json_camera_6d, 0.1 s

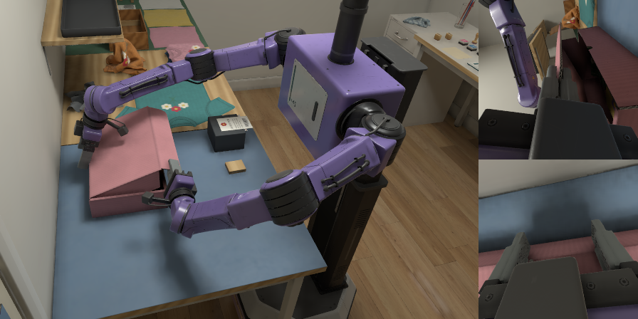R -486 -14 1247, -44 75 49, -28 -63 72, 86. L -190 17 1147, -28 -64 72, -43 75 50, 7. Base. Camera 896, 7 -76 -64
{"right": {"position": [-0.486, -0.014, 1.247], "rotation": [-0.853, -0.178, -0.490, -0.281, -0.635, 0.720], "gripper": 0.086}, "left": {"position": [-0.190, 0.017, 1.147], "rotation": [0.858, 0.165, 0.486, -0.429, 0.752, 0.501], "gripper": 0.007}, "base": [0.000, 0.000, 0.000]}

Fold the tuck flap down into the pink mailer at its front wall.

{"right": {"position": [-0.485, -0.013, 1.248], "rotation": [-0.853, -0.175, -0.491, -0.284, -0.634, 0.719], "gripper": 0.086}, "left": {"position": [-0.194, 0.022, 1.150], "rotation": [0.777, 0.279, 0.564, -0.558, 0.720, 0.413], "gripper": 0.004}, "base": [0.000, 0.000, 0.000]}
